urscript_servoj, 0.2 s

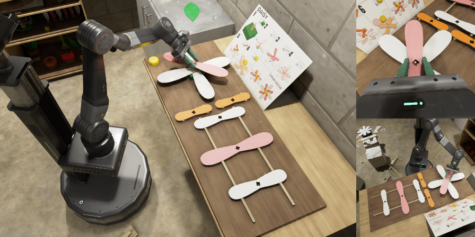R joints -61 28 85 -52 65 -81, 491 363 915, 71 -20 -68, -27 -96 0, 35. Torso joints 225. Base. Camera 541 -619 1873, -7 56 -83, 99 14 1
servoj([-1.0607, 0.4885, 1.4913, -0.9126, 1.1337, -1.4076])
rq_move(174)
set_torso([0.225])
set_base([0.000, 0.000, 0.0000])

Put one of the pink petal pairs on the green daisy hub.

servoj([-1.0623, 0.4933, 1.4988, -0.9171, 1.1273, -1.3963])
rq_move(197)
set_base([0.000, 0.000, -0.0002])
